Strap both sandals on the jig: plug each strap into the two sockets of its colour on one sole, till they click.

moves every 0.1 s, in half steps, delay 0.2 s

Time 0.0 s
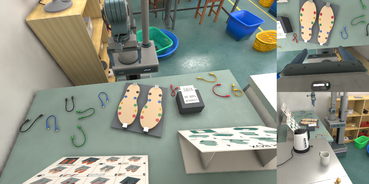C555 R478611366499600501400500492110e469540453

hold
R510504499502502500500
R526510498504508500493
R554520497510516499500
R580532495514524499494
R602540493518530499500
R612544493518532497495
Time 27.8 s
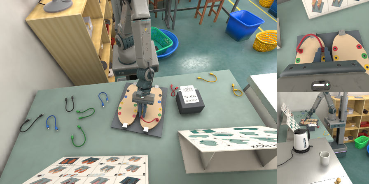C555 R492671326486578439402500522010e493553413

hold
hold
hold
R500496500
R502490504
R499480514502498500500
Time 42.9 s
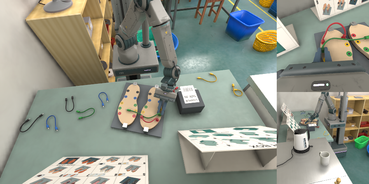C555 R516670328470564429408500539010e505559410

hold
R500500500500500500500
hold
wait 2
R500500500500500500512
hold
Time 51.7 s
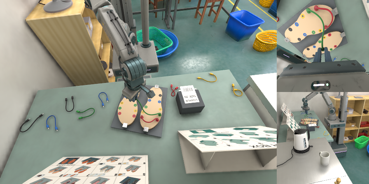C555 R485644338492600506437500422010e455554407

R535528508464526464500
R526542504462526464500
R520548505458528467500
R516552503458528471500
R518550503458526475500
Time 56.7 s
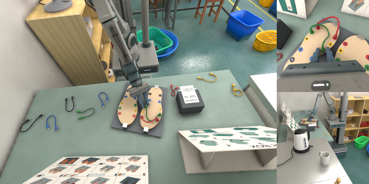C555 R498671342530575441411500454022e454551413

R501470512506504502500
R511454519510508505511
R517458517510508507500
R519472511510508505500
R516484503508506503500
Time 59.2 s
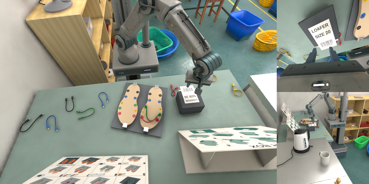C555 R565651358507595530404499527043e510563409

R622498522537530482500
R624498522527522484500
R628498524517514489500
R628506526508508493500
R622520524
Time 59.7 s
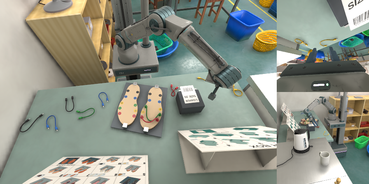C555 R596651364529580553413498550043e521579397

R612540521
R601556519
R585566519
R567568518
R545562517
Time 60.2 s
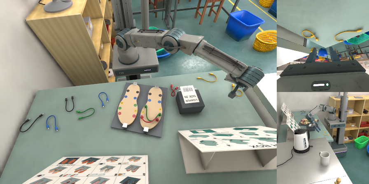C555 R624660370531579554414498551043e537604395

R527550514
R515528509e508544501
R506512502e502530500
Re500512502
hold
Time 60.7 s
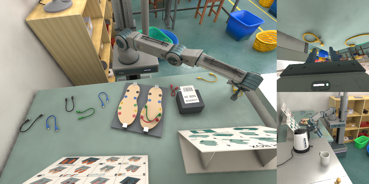C555 R633672374531579554414499551043e544628395

hold
R500500500502500500500
hold
hold
hold
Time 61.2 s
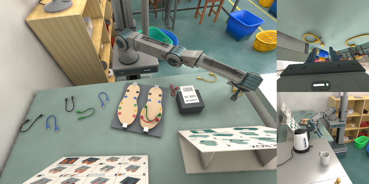C555 R633672374532578554414499552043e544630395

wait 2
R500500500500500500490e498492502
R502504502498500500500e500480504
R504508504496500500500e502474506
R504510506496500500500e504478504
R504508504496500502496
R504508504496500502500
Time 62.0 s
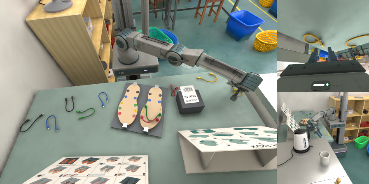C555 R633673374531579553414500552033e545627396

R504510506496500502500
R502508506
R502508504496500502500
R502510502
R504510504496500502500
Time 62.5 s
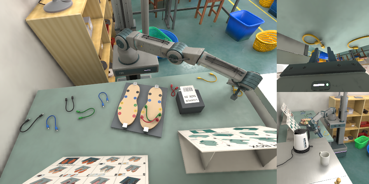C555 R634675375530581551414500552029e545625397

R502508504
R502510504
R500510502
R500510502
R500508502
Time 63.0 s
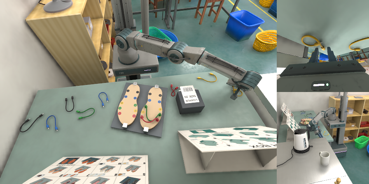C555 R635678376529582549414500552029e546626398

R500508502
R500508502
R500510504500500500492
R500500500
hold
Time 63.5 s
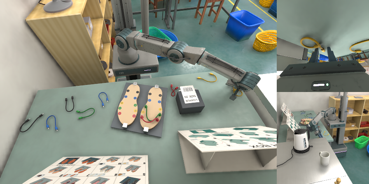C555 R635679376529582549414500552029e546625398

hold
hold
hold
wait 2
R500500500500500500479
hold
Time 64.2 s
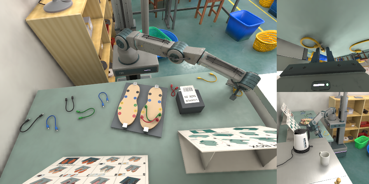C555 R635679376529582549414500552021e546626398

hold
hold
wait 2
R498490500
R494478500
R490456501
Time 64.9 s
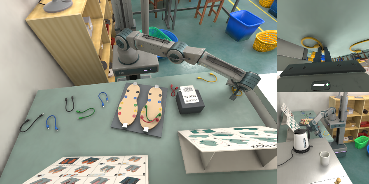C555 R635679376529582549414500552010e546626398

R484440503
R478422505
R472406506
R472386502
R474376496498498500500
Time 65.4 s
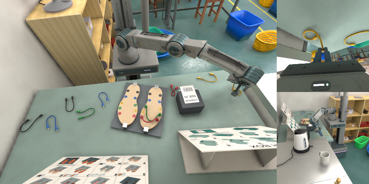C555 R632668377529582549414500552010e544612399

R468374498498494500500
R460378503496488502500
R447390509494484504500
R437406514490480505500
R423422521488474505500
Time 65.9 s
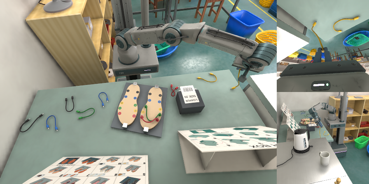C555 R625638376528583548413501549010e538597401

R414438528486468505500
R402456534484464507500
R392468539482460505500
R383474544480456505500
R377478544478456503500
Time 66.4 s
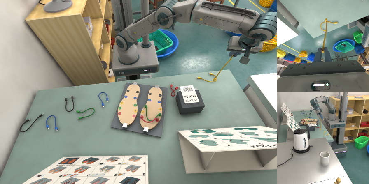C555 R605620382513589544404501527010e527575409

R370480538478456501500
R364482531478456499500
R361484515478456499500
R362486503478456497500
R361490487480456495500
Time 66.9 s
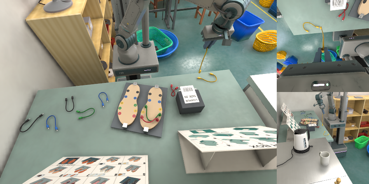C555 R574614392498595530401501490010e505552427

R360492473480456495500
R361496455480456493500
R366498443479456491500
R374508436481456489500
R384518439483458489500
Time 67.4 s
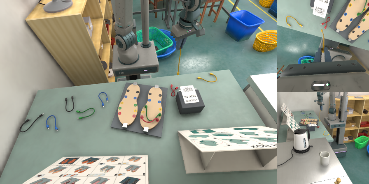C555 R539612388495599511412501453010e480542443

R400532446485458489500
R417542453485460489500
R435558460487462487500
R450568467487464487500
R470578472487464483500
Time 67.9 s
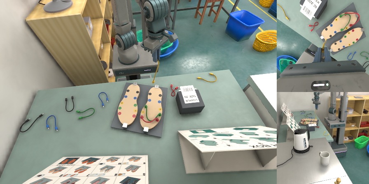C555 R512618374504600497434501424010e469541452

R488584473486466477500
R506586470486468471500
R516584465486470465500
R521578459485470461500
R523570450485472457500
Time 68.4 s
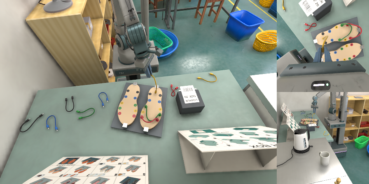C555 R505638367524597491460501408010e469541448

R528560440485474453500e549528387
R530552434487476451500e544540369
R532544430489478453500
R528538432493482458500
R524530442496486466500
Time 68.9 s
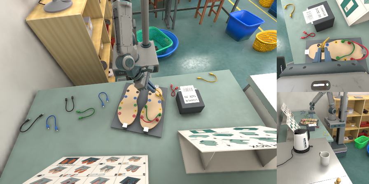C555 R511655354559580490483501402010e480546423

R521526453496490472500
R516520461497492482500
R510516469499496490500
R507508478500498496500
R503506486
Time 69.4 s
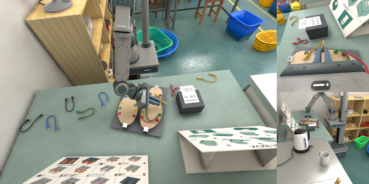C555 R517663340579561495494500400010e482559398

hold
R502502498
hold
hold
hold
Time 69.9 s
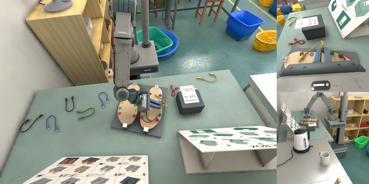C555 R518664337581559496495500400010e482562395

hold
hold
hold
hold
hold
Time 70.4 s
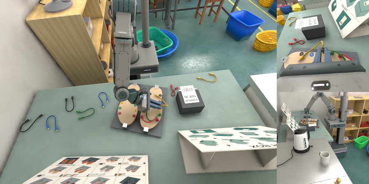C555 R518664337580559496495500400010e482562395

hold
R500502500
R500508500500500502500
R502512500500500504500
R502512500500500504500
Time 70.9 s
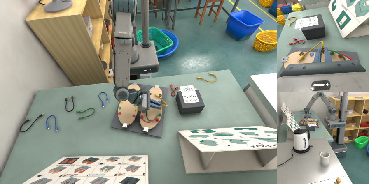C555 R518665337580559496495500400010e482562395

R500510500
R498510498
R500512500
R500512500
R500514500
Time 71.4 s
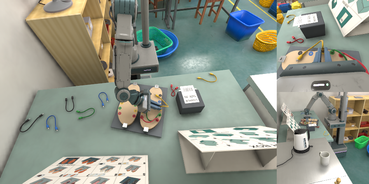C555 R518668337579561496495500400010e483563394

R500516500
R500518500
R500518500
R500518500
R500522500
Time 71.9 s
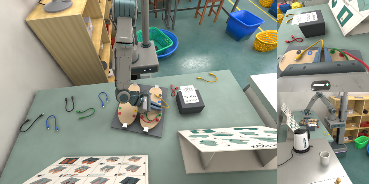C555 R518670337580560496495500400010e483565392

R500526500
R500532500
R500536500
R500542500
R502502496500500502500
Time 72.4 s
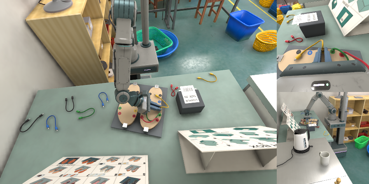C555 R518670337581558495495499400010e482565391

hold
hold
hold
hold
hold
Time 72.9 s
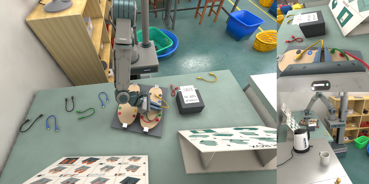C555 R518670337581558496496499400010e482565391

R500500500500500500500
hold
hold
hold
R500500498500500500513
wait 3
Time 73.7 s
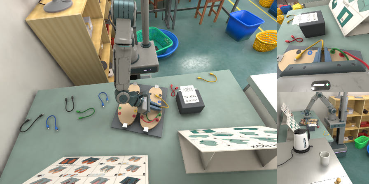C555 R518670337581558496496499400010e482565391

hold
R494494500
R488486499500502500500
R482466501500504506500
R480446503503506514504
R487422509504510528500
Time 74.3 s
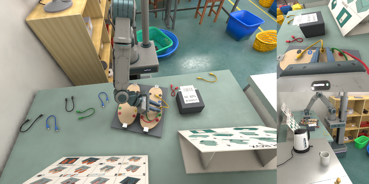C555 R517668336581558495495500400023e481565391

R493410512505516542504
R501400516507520552500
R505396516509520553503
R505394512511522553500
R505396512514522555504
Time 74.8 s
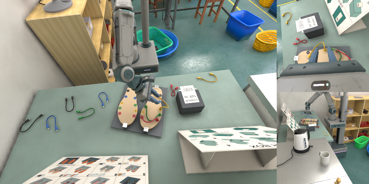C555 R514647339558581490483501402034e482550414

R505402518516522555500
R508416526518522555500
R510452537519522553500e543506509
R511492545523522553500
R513542541525522552500
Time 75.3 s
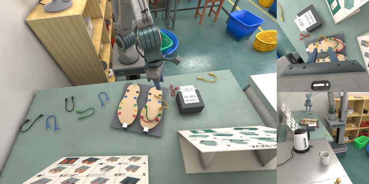C555 R516623344514599494464500407038e485545430

R508578532527522550500
R508602524529522548500
R505606518531522548500
R505606516531522546500
R501606516533522544500e597600426
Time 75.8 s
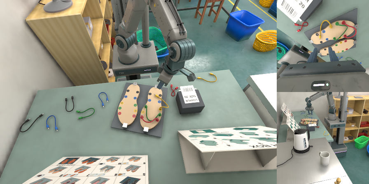C555 R518637352473595517447500415038e503553423

R497598516533520540500
R495584516528518534500
R493560512522512525500
R491538509515508515500
R494518504
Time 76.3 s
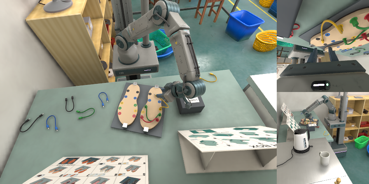C555 R518661356448572546433500426038e525576405

R498506502502502502500
hold
hold
hold
hold
R498502500500500500493
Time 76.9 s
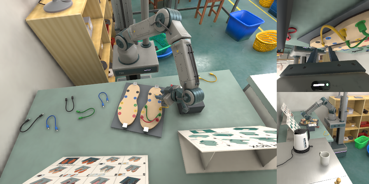C555 R517664357446567551431500427038e528582401

R496506502
R494510504
R494512504
R496512504500500502495
R496510502
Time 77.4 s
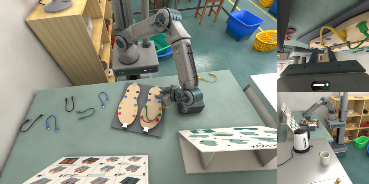C555 R516665357446567551431500427031e528582401

R496510502
R494510502502500500500
R494512504
R496510504
R496508502
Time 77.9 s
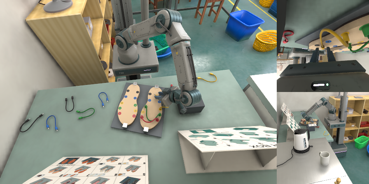C555 R515668358445566552431500427026e528583400

R498508502
R496510502
R498510502
R500500500
R502500498
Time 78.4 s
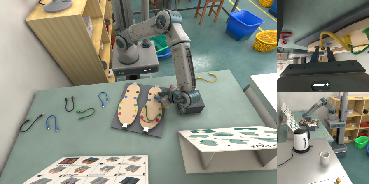C555 R514670359445566552431500427026e528584400

hold
hold
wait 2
R500500500500500500475
hold
hold
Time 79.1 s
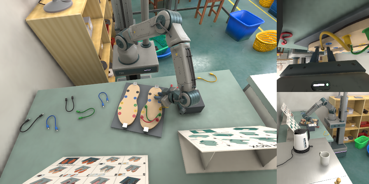C555 R514670358445566552431500427026e528584400

hold
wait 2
R500492496
R499480490498500498500
R495466480491502491500
R488454475483502483500
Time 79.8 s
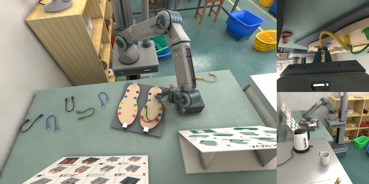C555 R515669358445566552431500427010e528584400

R478450473472504472500
R470452474464506464500
R460458471459506459500
R456464467457506459500
R454476465455506459500
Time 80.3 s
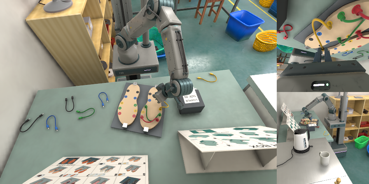C555 R510658352463585537429500430010e518570405

R452488465455506459500
R450498463453506459500
R449506461453508459500
R452514463453508459500
R454520465453506459500
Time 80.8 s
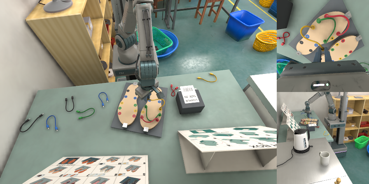C555 R498655343498600502425500433010e497552417

R462526472456506465500
R473530480460506469500
R485532487466504474500
R493528490471504478500
R504526494475504480500
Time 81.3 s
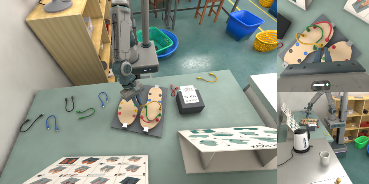C555 R489661336528589465422500438010e479547420

R516520493477502483500
R521512491481502487500
R523504490487502491500
R519500491
R512500495
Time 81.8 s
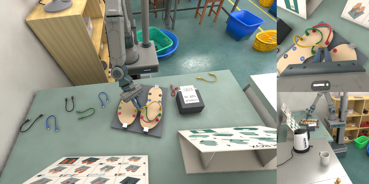C555 R491667335539576448420500440010e472549415

hold
hold
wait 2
R500502500
R502506500
R502508500
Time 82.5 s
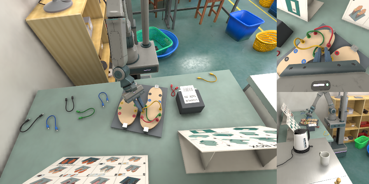C555 R493667334540575447420500440010e473549414

R502506500
R500506500
R500508500
R500510500
R500512500
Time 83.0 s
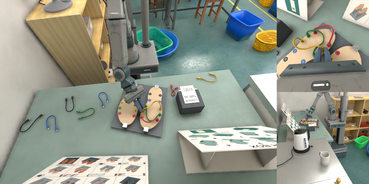C555 R494668334540575447420500440010e473550412

R500518500500500500500
R500522500
R500526498
R502526496
R502520498
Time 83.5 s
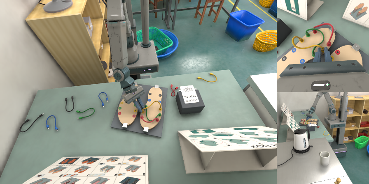C555 R493670334540574446420500440010e473551411

R502526498
R502530498
R502534498
R502540498
R502544498
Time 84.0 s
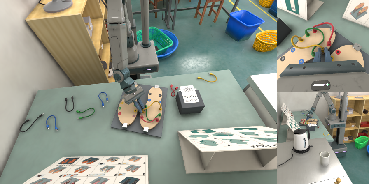C555 R493671334541572445420500440010e474552409

R502502496502500502500
hold
hold
hold
hold
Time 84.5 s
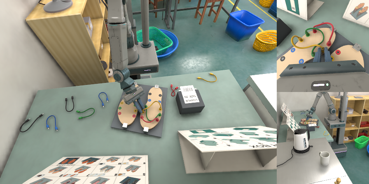C555 R493671334541572445420500440010e474552410

hold
R500500500
hold
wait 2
R500500500500500500512
hold
